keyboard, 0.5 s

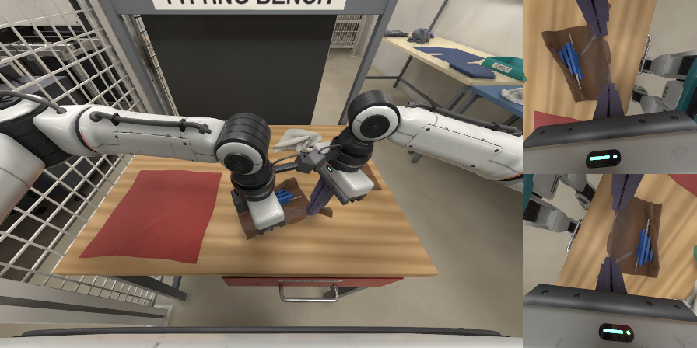R 133 397 229, -13 99 -4, -34 0 94, 2. L 13 398 187, 13 99 5, 33 0 -94, 2. Base. Head 0 49. Camera 1366, 0 75 66, 100 0 0

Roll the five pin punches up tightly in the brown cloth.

R> d11 f55 s31 x2 L> d10 f54 s32 x2
